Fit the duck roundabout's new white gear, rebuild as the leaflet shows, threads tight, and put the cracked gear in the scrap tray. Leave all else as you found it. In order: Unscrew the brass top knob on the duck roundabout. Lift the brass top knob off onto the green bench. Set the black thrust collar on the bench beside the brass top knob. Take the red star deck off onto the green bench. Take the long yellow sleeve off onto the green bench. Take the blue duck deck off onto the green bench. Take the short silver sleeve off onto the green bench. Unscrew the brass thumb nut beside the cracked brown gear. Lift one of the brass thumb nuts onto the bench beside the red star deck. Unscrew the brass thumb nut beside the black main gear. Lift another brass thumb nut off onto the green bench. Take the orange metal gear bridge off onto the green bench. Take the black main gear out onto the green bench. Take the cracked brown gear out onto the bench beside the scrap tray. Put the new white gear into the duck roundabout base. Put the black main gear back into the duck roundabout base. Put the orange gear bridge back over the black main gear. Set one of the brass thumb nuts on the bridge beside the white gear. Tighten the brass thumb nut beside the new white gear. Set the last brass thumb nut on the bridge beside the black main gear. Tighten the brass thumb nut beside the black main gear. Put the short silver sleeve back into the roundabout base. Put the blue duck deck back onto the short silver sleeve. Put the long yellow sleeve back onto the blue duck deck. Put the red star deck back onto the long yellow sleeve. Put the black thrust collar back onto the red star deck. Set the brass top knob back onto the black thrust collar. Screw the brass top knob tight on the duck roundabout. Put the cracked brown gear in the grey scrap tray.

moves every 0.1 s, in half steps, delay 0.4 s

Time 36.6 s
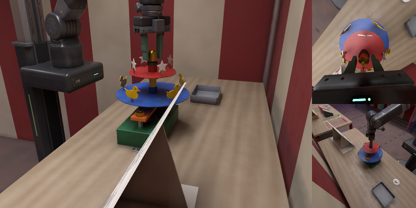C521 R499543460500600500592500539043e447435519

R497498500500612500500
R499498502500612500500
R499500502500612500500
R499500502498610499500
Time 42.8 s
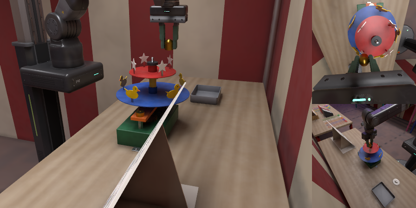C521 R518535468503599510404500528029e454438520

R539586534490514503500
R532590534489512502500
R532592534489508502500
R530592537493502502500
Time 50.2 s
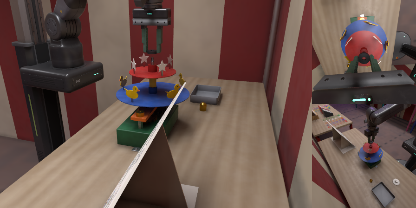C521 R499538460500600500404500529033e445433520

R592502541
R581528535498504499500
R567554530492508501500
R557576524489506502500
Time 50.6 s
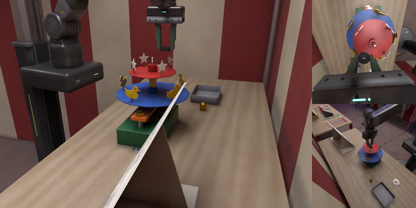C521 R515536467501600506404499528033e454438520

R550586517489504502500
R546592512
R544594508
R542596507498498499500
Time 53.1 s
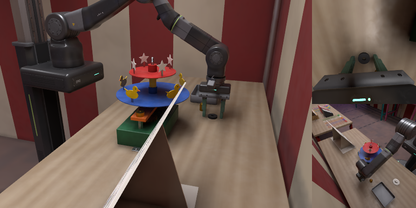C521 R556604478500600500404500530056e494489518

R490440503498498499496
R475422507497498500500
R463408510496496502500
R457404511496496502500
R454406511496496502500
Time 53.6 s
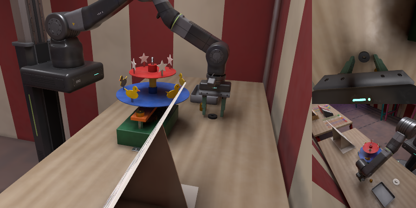C521 R556599478500600500404500530056e492483519

R453406513496496502500
R452406511496496502500
R453406510
R452408504499500502500
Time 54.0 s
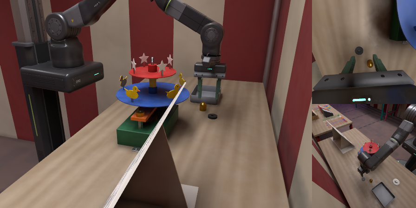C521 R549580480500600497404501527052e483465523

R450408497499502502500
R448410486500508500500
R446414475502516501500
R443422463504518501500
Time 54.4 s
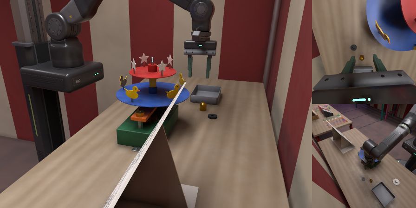C521 R539560482499600495403501525052e472450527

R436434455506516499500
R427452451504510498500
R418474449504502498500
R414494451503494500500
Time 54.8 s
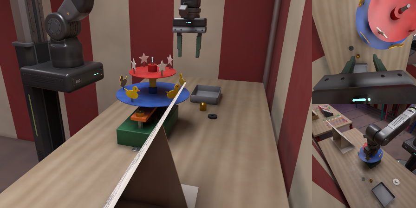C521 R528542478499600495405500532052e459439527

R413510453503488500500
R429526462503488500500
R451542476502492501500
R476554489
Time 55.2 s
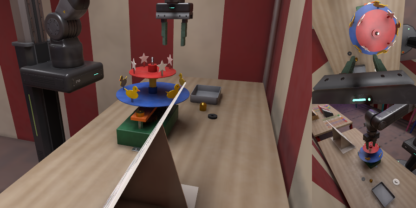C521 R512534468500600499407501537052e449434523

R490556497500498500500
R496550499
R499544502
R499530502
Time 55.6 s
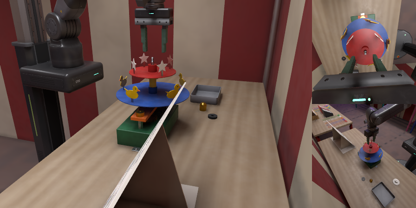C521 R499541460500600500405500530052e446434519

R498514503
hold
hold
hold
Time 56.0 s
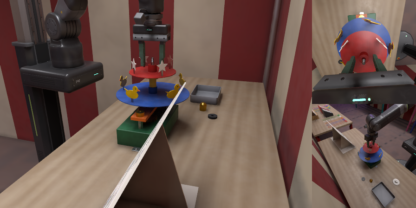C521 R499551460500600501404500530052e450437516

R500498500498500499460
R500498500500500500460
R499498502500500500460
R499498502500500500460
R498498503500500500490
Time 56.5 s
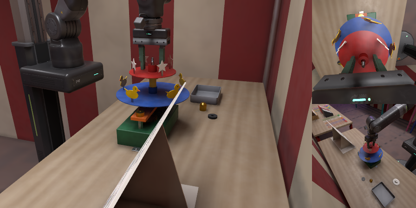C521 R499552460500600500405500530052e450437516

R498498503500500500490
R499496502500500500490
R500492503
R500482503
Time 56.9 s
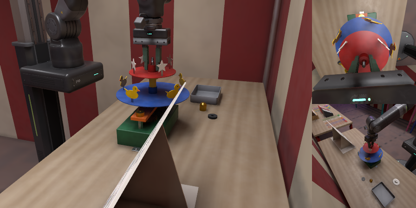C521 R499552460500600500404500530028e450438516

R499470502
R499456502
R499444502
R499442502
R499450502
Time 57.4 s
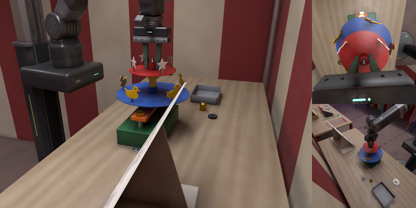C521 R499549460500600500404500530028e449436517

R499468502
R499484502
hold
hold
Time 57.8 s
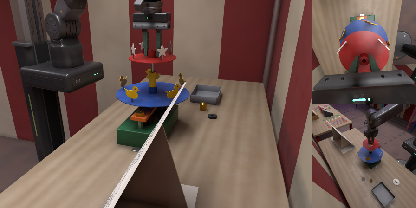C521 R499538460500600500404500530028e445433520

hold
R487496480
R476494455
R462492430
R453492415
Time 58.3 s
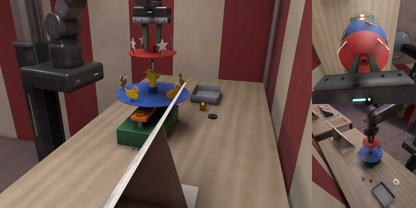C521 R499536460500600500404500530028e444433520

R447504411501502498500
R444520411501504498500
R441538419500506500500
R442550427500508500500
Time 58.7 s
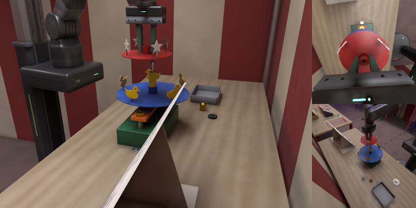C521 R492535446500600501404500530028e443435513

R444558431500506500500
R444560431500506500500
R444564434
R446566435
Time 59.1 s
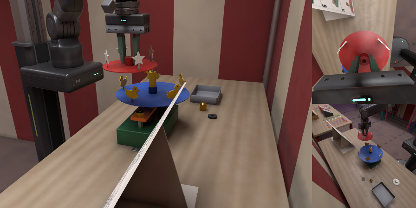C521 R480543429501600502406500534028e441441500

R446568438497500500500
R447570441
R450574443497498500500
R452578444497496500500
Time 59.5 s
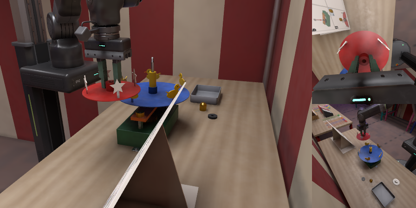C521 R469557414501600503407500536028e440451487

R453578445497494500500
R453578445497494500500
R453578445497494500500
R455578449497494500500
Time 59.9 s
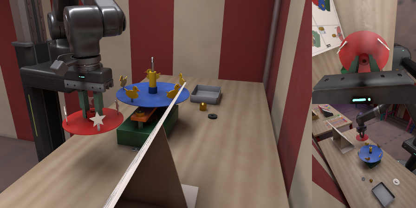C521 R458574401501600502406500535028e438463474

R469570465
R485560484497498500500
R495544496
R499530502
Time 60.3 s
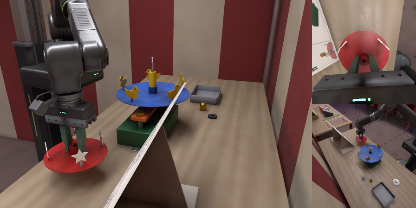C521 R448591389500600501405500530028e435478463

R499514502500500500500
hold
hold
hold
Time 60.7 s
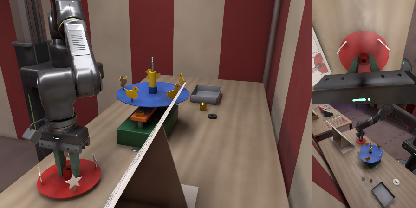C521 R446602386500600500404500530028e435487459

hold
R500498503
hold
hold
R500498503500500500524
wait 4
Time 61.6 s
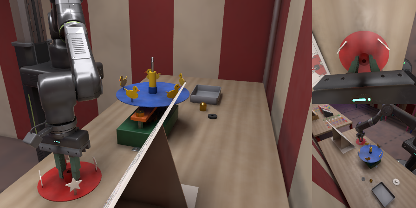C521 R446603386500600500404500529028e435487459

hold
R499486502
R499462502
R499436504
R502420507
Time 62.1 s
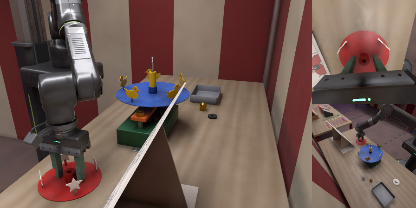C521 R446603386500600500404500529052e435487459

R511422518500500500494
R525434541500498500500
R539442561
R548442576500498500500
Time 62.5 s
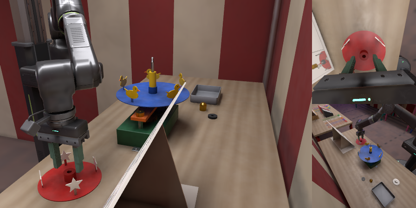C521 R447591387500600500404500529052e434480462

R552442578
R552442578500502500500
R554442578499504502500
R554440578497506500500
